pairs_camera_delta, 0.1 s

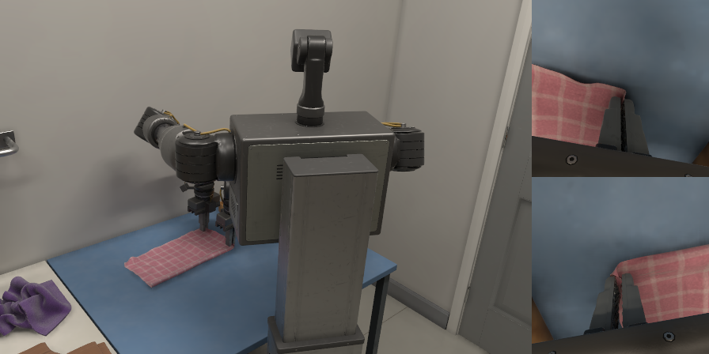R -120 219 1768, -11 88 46, -68 28 -68, 6. L -220 177 1849, -5 91 41, 68 -27 68, 2. Base. Camera 1755, 4 -91 -41

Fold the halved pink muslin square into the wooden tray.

R: position x=+1 y=-19 z=-6 rotation rx=+1.5 ry=+0.4 rz=+0.5 grip=-4 | L: position x=+2 y=-19 z=-5 rotation rx=+1.1 ry=+0.5 rz=+0.2 grip=-1
